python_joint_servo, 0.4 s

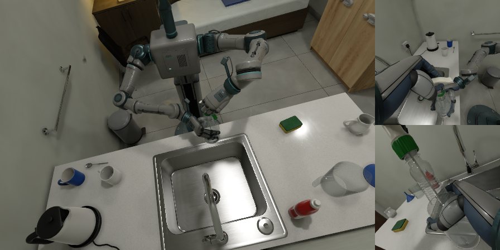R joints 67 31 101 104 19 28 -65, 550 170 147, -3 95 -33, 100 5 6, 54, tips 15 12 121, 21 84 123, 4 79 123, -13 94 121, -29 89 104. L joints 118 46 84 70 -7 -100 19, 548 140 334, -38 -32 -87, -63 78 -1, 12, tips 15 -36 120, 21 -62 122, 4 -65 123, -13 -60 120, -28 -62 108. Torso joints 829. Camera 1036 147 961, -53 -12 -84, 5 98 -17
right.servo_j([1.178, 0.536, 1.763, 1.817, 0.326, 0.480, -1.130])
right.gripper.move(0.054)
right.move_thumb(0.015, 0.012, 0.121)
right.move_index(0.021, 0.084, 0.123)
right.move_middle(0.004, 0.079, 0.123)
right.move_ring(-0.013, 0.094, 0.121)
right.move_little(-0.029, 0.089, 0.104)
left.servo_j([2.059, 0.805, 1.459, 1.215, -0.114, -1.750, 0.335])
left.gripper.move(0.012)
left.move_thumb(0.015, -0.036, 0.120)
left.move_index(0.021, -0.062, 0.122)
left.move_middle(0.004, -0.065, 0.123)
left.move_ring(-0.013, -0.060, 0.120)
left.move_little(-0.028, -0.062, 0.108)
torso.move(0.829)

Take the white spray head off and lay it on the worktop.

right.servo_j([1.046, 0.471, 1.864, 1.889, -0.048, 0.809, -1.043])
right.gripper.move(0.039)
right.move_thumb(0.011, 0.046, 0.113)
right.move_index(0.020, 0.071, 0.123)
right.move_middle(0.004, 0.071, 0.122)
right.move_little(-0.022, 0.079, 0.106)
left.servo_j([2.140, 0.961, 1.422, 1.482, -0.410, -1.453, 0.586])
left.gripper.move(0.000)
left.move_thumb(0.021, -0.075, 0.096)
left.move_index(0.020, -0.036, 0.112)
left.move_middle(0.005, -0.047, 0.116)
left.move_ring(-0.012, -0.054, 0.118)
left.move_little(-0.027, -0.057, 0.107)
